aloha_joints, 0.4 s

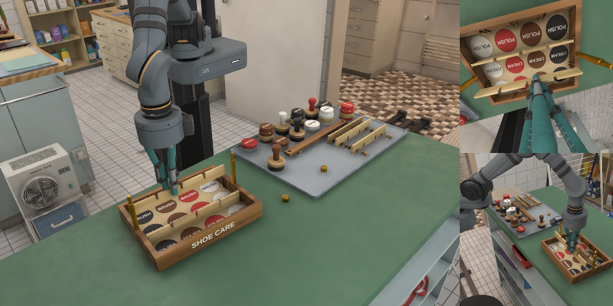R joints 40 4 44 96 -11 48 -82, 469 -376 81, 0 2 -100, 42 -91 -1, 10. Torso joints 821. Base. Camera 1103 -699 602, -66 53 -53, 65 76 -5
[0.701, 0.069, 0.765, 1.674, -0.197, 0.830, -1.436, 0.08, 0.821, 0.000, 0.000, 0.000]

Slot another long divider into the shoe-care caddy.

[0.722, 0.068, 0.803, 1.659, -0.141, 0.815, -1.494, 0.07, 0.821, 0.000, 0.000, 0.000]
